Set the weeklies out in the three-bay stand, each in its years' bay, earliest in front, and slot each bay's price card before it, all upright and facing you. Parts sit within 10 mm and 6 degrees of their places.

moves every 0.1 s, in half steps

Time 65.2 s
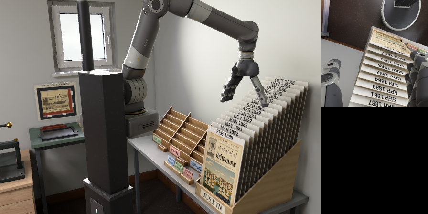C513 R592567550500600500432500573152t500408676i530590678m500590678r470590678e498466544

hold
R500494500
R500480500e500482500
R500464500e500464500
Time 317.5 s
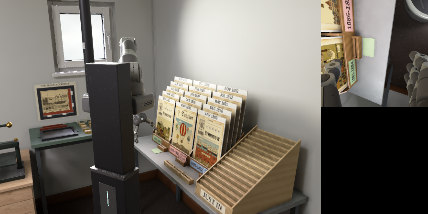C513 R469668742530594515416534458152t500409676i530590678m500590678r470590678e451508702

Rt500497500
R500506500e498506499
R500516500t500499500e498518499
R501530498e500530500
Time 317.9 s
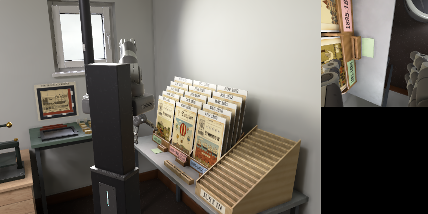C513 R469670742530594515416534458152t500407676i530590678m500590678r470591678e450510702

R500540500e499540502
R500550500e496550504
R500544500e497544501
R501540498e500540500
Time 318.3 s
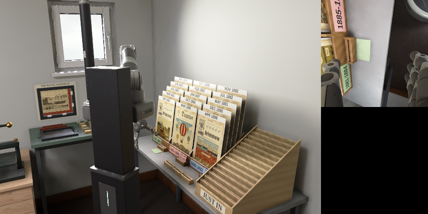C513 R469681742530594515416534458152t500407676i530590678m500590678r470591678e450520703

R500538500e500540500
R500540500e500542500
R500540500e500540500
R500536500e500536500
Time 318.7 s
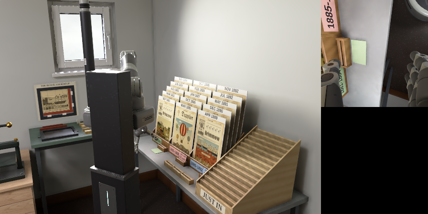C513 R469690742530594515416534458152t500407676i530590678m500590678r470591678e450529703

R501536498e500536500
R500536500e500538500
R500536500e500536500
R500532500e500534500
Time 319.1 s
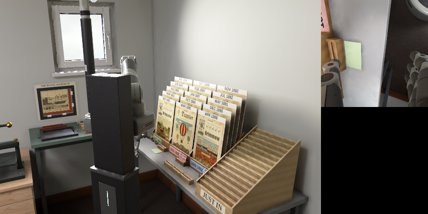C513 R469698742530594515416534458152t500407676i530590678m500590678r470591678e450537703

R500532500e500534500
R500534500e500534500
R500532500e501534498
R500522500e504524496
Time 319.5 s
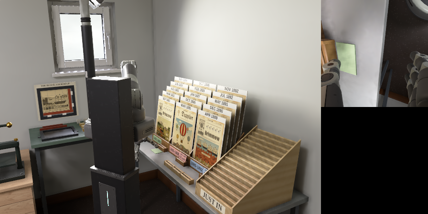C513 R469705742530594515416534458152t500407676i530590678m500590678r470591678e450544703

R501510498e504512497
hold
hold
hold
R500500500
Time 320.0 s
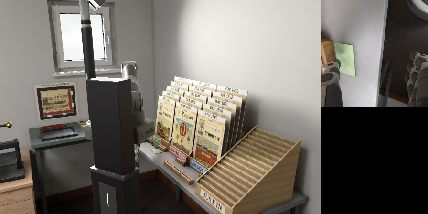C513 R469705742530594515416534458152t500407676i530590678m500590678r470591678e451546702

R500500500
R502508501
R504516502
R502520501499500497500
R500518500
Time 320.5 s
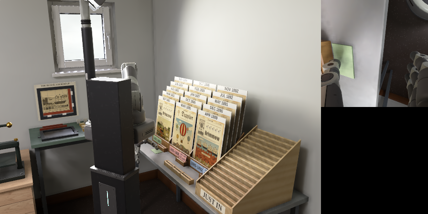C513 R469708742531594515416534458152t500407676i530590678m500590678r470591678e450549703

R500512500
R503508499
R501506498
hold
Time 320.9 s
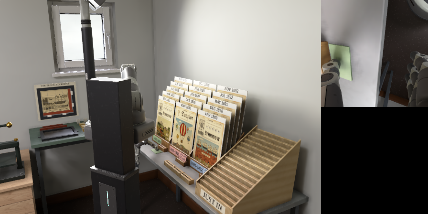C513 R470710742532594515416535458152t500406676i530590678m500590678r470591678e449550704

R500502500
hold
R498502499
R489502495t500502500
R477502488t500502501
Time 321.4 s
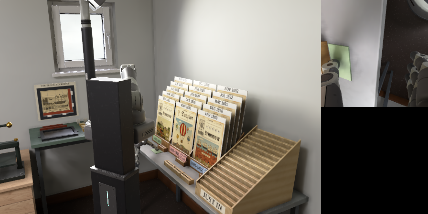C513 R469710742532594515416535458152t500406675i530590678m500590678r470591678e448551704

R470500485t500503501
R470500485
R470502485t500504501
R470502483t500503501
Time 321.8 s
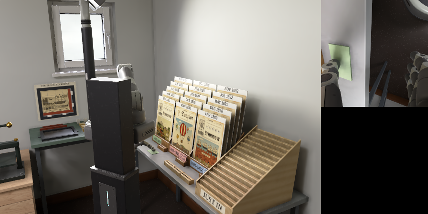C513 R462710739532594515416535458152t500406675i530590678m500590678r470591678e443550703

R469502482
R468502484t500503502
R468502484
R468502484t500504502
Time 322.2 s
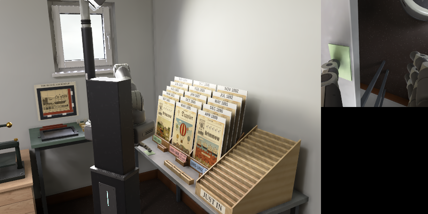C513 R455710735532594515416535458152t500406675i530590678m500590678r470591678e437549701

R470502485
R474502485
R485502490
Rt500505502
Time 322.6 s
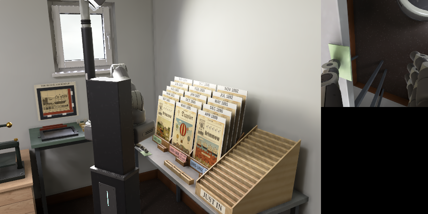C513 R450710732532593516417536458152t500407675i530590678m500590678r470591678e434549700

hold
hold
R500486500501500498500
R498468499504500491500t500504502
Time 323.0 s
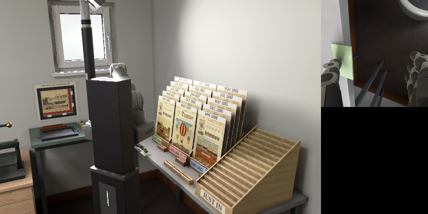C513 R449708732534593516417537458152t500410677i530590678m500590678r470591678e433548699

R500462500509500482500t500500501
R498466499513500475500t500498499
R496470498514500471500t500497498
R496474498515500470500t500498499
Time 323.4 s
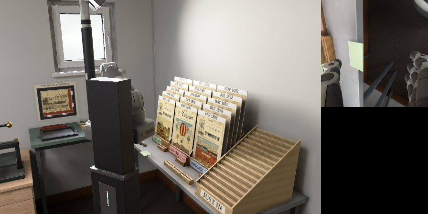C513 R449701732548585524424553462152t500409677i530590678m500590678r470591678e420546694

R498476499515500470500
R496478498515500470500
R498478499515500470500
R498480499515500470500
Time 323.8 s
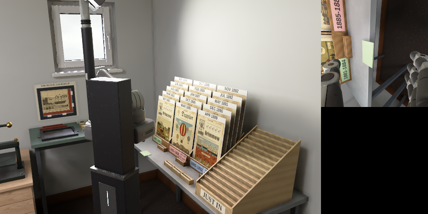C513 R449696732565569532439573469152t500407676i530590678m500590678r470591678e405552687

R498480499516500468500
R497482496515500470500
R498484499515500470500
R500484500515500470500
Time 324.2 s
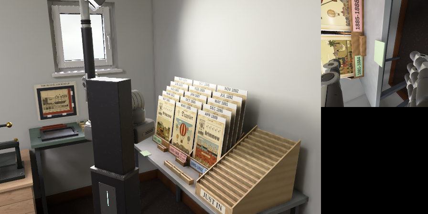C513 R449690732580545540460589480152t500407676i530590678m500590678r470591678e394562680

R500484500515500470500
R501484498515500470500
R501486498515500470500
R500486500515500470500
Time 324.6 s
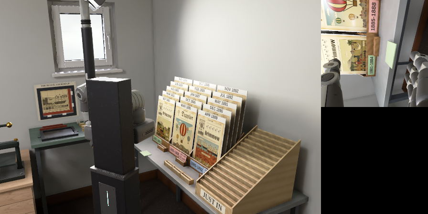C513 R449686732588521543481598490152t500407676i530590678m500590678r470591678e385576674

R502486501515500470500
R502486501514498471500
R504486502514498471500
R504486502514500471500
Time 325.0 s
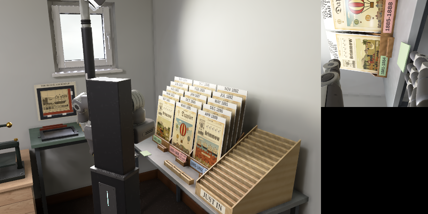C513 R450683733589496545503600501152t500407676i530590678m500590678r470591678e381591667

R503490499513500473500
R503492499511500479500
R502494501506500487500
hold
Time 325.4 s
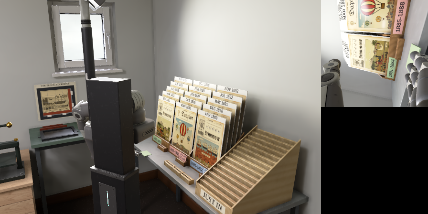C513 R450681733588482544516598508152t500407676i530590678m500590678r470591678e381603663

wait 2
Rt500493495i500497500m500498500r500498500
Rt500499499i500481506m500481506r500483506
Rt500511505r500481506
Rt500517507i500481505m500481505r500481505
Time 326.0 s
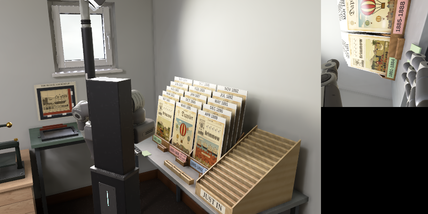C513 R450681733588482544516598508149t500406675i530577682m500578682r470579682e381603663

Rt500515506i500481504m500481504r500481504
Rt500508503i500481503m500481503r500481503
Rt500506501i500481502m500481502r500481502
Rt500505501i500481501m500481501r500481501
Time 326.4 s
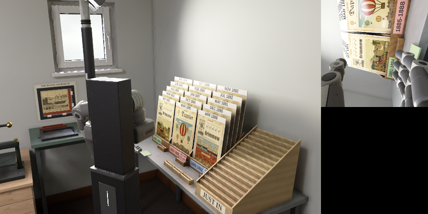C513 R450681733588482544516598508113t500420681i530556686m500556686r470557686e381603663

Rt500505501i500481500m500481500r500481500
Rt500507501i500481499m500481499r500481499
Rt500508501i500481498m500481498r500481498
Rt500509500i500481497m500481497r500481497
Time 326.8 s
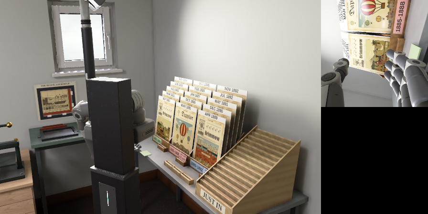C513 R450681733588482544516598508084t500427682i530533685m500534686r470535685e381603663

R501502498t500510500i500482496m500482496r500482496
R501508498t500510499i500483495m500483495r500482495e501504503
R500520500t500512499i500487495m500487495r500485495e501516503
R502534501t500512499i500491496m500490496r500489496e501532503
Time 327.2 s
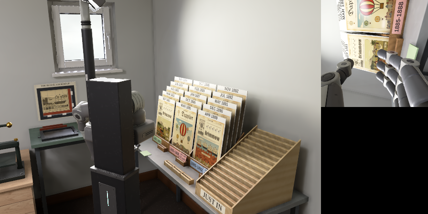C513 R450683733588482544516598508051t500439682i530513680m500513680r470513680e381605663

R500546500t500513498i500493496m500493496r500492496e500546500
R500554500t500512497i500494496m500494496r500495496e503554499
R500548500t500512497i500495496m500496496r500496496e501548498
R500542500t500511496i500496496m500496496r500496496e500542500
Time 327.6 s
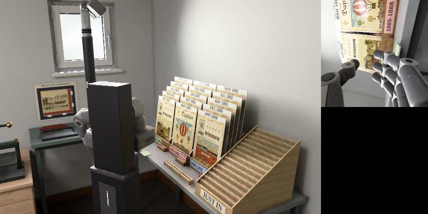C513 R450693733588482544516598508032t500451680i530506676m500506676r470505676e381616663

R500542500t500508497i500497497m500497497r500497497e500540500
R500540500i500498498e500538500
R500540500m500499499e500538500
R500540500e498538499
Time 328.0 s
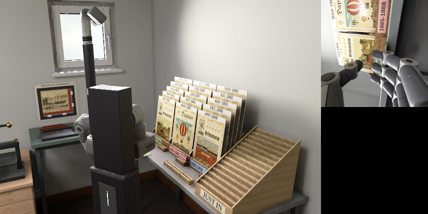C513 R450702733588482544516598508019t500460676i530502673m500503673r470502672e381625664

R500540500e498540499
R500534500e496534500
R500522500e496522500
hold
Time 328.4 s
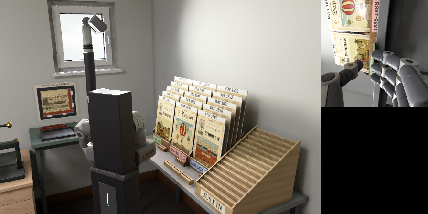C513 R450710733588482544516598508018t500461676i530502672m500502672r470502672e381632663

hold
hold
hold
hold
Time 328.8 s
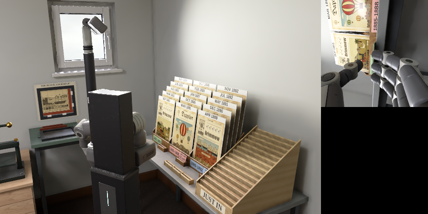C513 R450710733588482544516598508018t500461676i530502672m500502672r470502672e381632663

R517502506
R533504514499498502500
R538502517
R532500516
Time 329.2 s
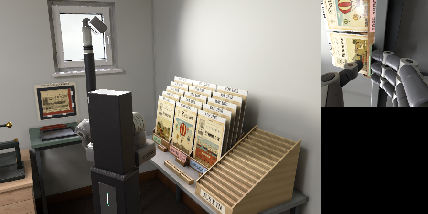C513 R457711736588483545515599508018t500461676i530502672m500502672r470502672e382633666

R525500513
R521502511
R521500508
R519500507
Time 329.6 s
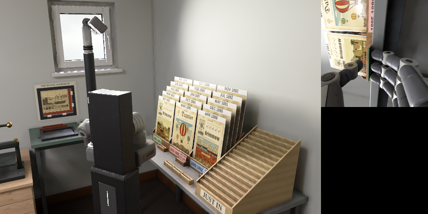C513 R461711738588483545515599508018t500461676i530502672m500502672r470502672e384633669

R511500505
hold
hold
hold
Rt500516501i500489493m500488493r500488493
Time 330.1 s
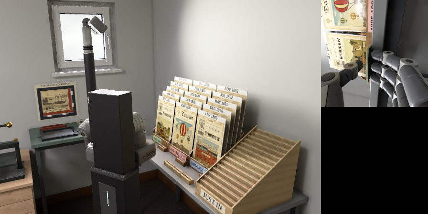C513 R462711739588483545515599508018t500461676i530502672m500502672r470502672e385633669

Rt500526494i500485491m500485491r500485491
Rt500526493i500486491m500486491r500486491
Rt500527490i500490492m500491492r500491492
Rt500529487i500487490m500487490r500487490
Ri500487490
